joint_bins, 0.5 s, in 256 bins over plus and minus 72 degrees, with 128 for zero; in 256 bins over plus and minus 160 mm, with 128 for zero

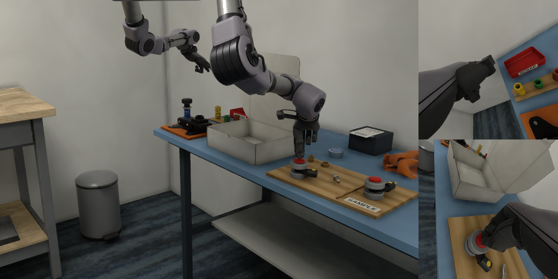R joints -31 25 108 45 -44 -41, 272 -329 891, 1 -2 -100, 81 59 -1, 0, tips 15 40 125, 21 52 126, 5 51 126, -11 40 66, -27 38 59. L joints 21 19 73 22 -58 -7, 592 425 1006, 0 0 -100, -100 0 0, 0, tips 55 -91 68, 30 -143 97, 5 -40 64, -20 -145 97, -44 -122 85. Torso joints 677. Base. Camera -855 -1005 1342, 69 66 -30, 69 -73 -1

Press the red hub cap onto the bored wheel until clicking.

131 126 124 130 128 125 0 128 130 127 128 126 128 128 127 127 128 128 124 128 128 126 128 128 128 128 128 128 0 128 128 128 128 128 128 128 128 128 128 128 128 128 128 128 128 128 128 128
